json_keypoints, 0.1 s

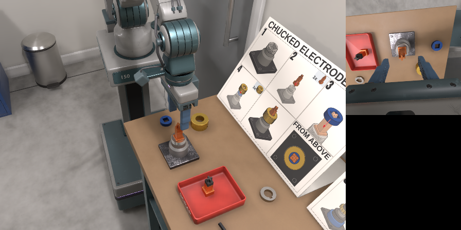R 598 -1 149, 1 0 -100, -100 -10 -1, 62. Base. Camera 1122 -184 712, -67 22 -71, 31 95 -1
{"arm": {"points": [597.5, -0.4, 269.3, 639.1, 3.3, 149.6, 557.7, -4.6, 149.0]}, "base": [0.0, 0.0, 0.000]}

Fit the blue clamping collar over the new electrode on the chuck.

{"arm": {"points": [555.4, -0.2, 279.9, 596.7, 3.6, 160.1, 515.4, -4.2, 159.6]}}
